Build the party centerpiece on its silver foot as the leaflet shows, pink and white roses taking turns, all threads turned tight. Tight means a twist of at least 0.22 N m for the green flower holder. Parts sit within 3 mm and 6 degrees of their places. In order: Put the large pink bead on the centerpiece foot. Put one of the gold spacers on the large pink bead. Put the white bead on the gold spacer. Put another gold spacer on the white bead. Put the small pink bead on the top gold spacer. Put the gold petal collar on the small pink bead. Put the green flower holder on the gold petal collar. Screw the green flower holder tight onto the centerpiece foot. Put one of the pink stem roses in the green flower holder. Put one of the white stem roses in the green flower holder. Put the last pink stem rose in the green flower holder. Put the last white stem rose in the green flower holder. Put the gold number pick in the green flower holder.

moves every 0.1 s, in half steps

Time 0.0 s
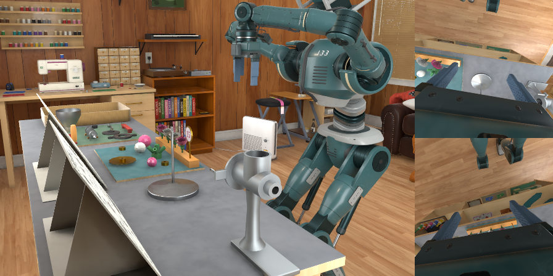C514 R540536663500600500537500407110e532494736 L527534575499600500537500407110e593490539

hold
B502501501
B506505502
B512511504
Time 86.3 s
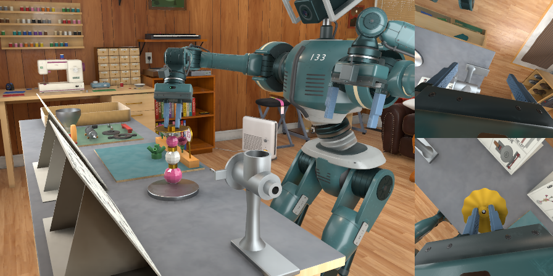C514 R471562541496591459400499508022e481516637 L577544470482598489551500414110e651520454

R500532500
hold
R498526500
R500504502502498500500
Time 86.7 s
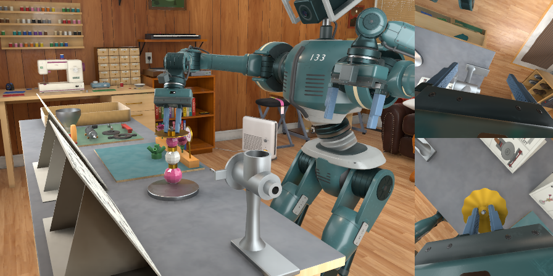C514 R471566541496592460400500508022e481518637 L576544470482598490551500414110e651520454

hold
hold
R500502502502500500513
R500500502
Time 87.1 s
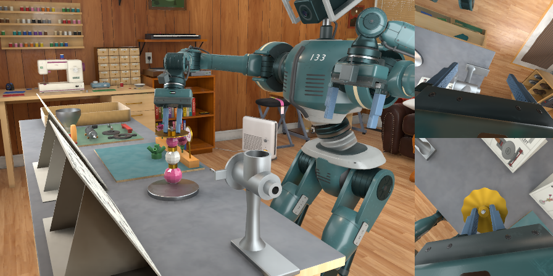C514 R471566541497592461400500507031e481518637 L576544470482598490551500414110e651520454

hold
hold
hold
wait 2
R500470500
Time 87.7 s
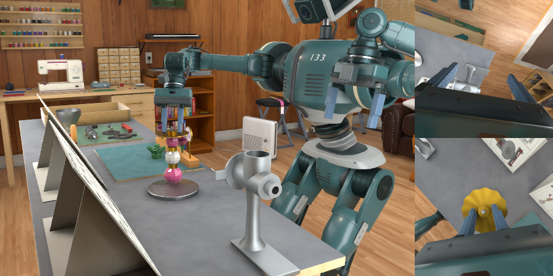C514 R471565541497592461400500507035e481518637 L576544470482598490551500414110e651520454

R498444502500502500500
R495444515500506500500
R487462537504510499500
R478482572508518498500
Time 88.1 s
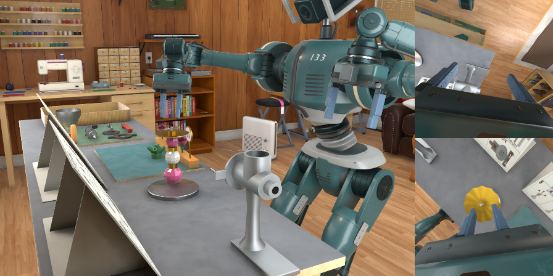C514 R469555547495593463401500513035e482514640 L576544470482598490551500414110e651520454

R470502604512526498500e523492573
R466520623513536495500
R465532628515542495500
R463542630519546492500
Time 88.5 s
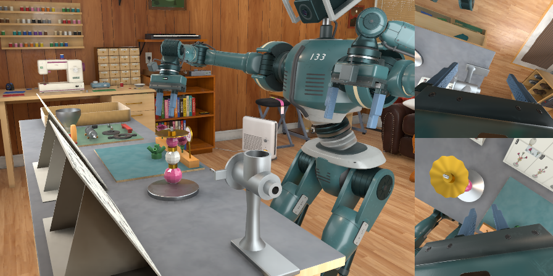C514 R462560573489596475408500540035e488515656 L576544470482598490551500414110e652520454

R465546630520548490500
R467550627518548488500
R469554625518548488500
R470558623516546487500
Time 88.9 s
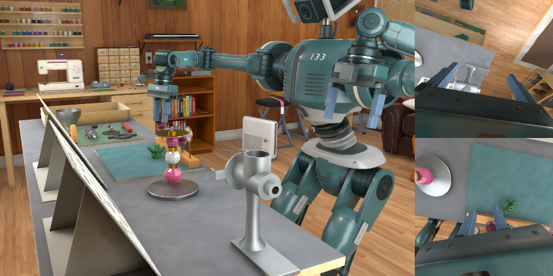C514 R455571600492599491428500570035e496519669 L576544470482598490551500414110e652520454

R471562618514544487500
R474568610510538490500
R478570592508530490500
R486566562505520493500
